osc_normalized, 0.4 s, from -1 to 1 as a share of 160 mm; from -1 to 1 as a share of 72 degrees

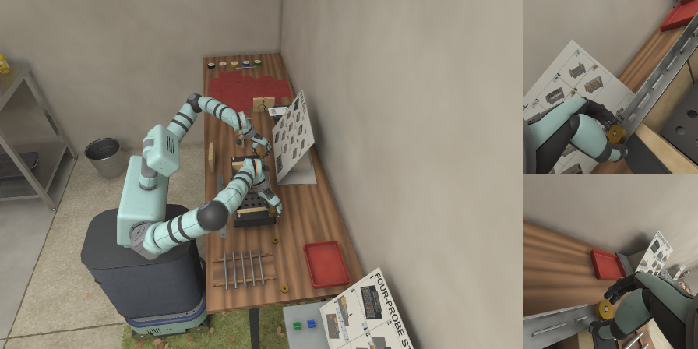R 577 -111 993, 0 0 -100, 62 -78 0, 39, tips 15 10 104, 20 61 106, 6 61 105. L 575 229 994, 0 0 -100, -99 14 0, 33, tips 12 -15 105, 20 -61 106, 5 -62 105. Base. Camera 432 -904 2026, 9 69 -72, 99 -13 0

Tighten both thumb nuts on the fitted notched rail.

[-0.002, 0.001, 0.001, -0.001, 0.002, 0.000, 0.22, -0.008, 0.007, 0.000, 0.000, 0.000, 0.000, 0.000, 0.000, 0.000, -0.001, 0.002, 0.000, 0.000, 0.000, 0.000, 0.22, 0.000, 0.000, 0.000, 0.000, 0.000, 0.000, 0.000, 0.000, 0.000, 0.000, -0.002, 0.000]
